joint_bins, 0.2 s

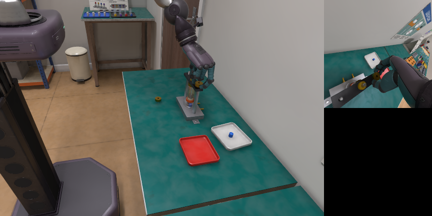R joints -29 62 -46 99 -145 -12 -149, 587 -117 152, -1 1 -100, 58 -81 -1, 21, tips 15 28 124, 24 63 126, 6 63 124, -10 43 56, -22 42 51. Torso joints 820. Base. Camera 306 -677 485, 21 78 -59, 97 -23 5

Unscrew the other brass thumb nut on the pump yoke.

128 128 128 128 129 128 127 74 128 124 128 127 131 129 128 132 128 128 128 128 128 128 128 128 128 128 128
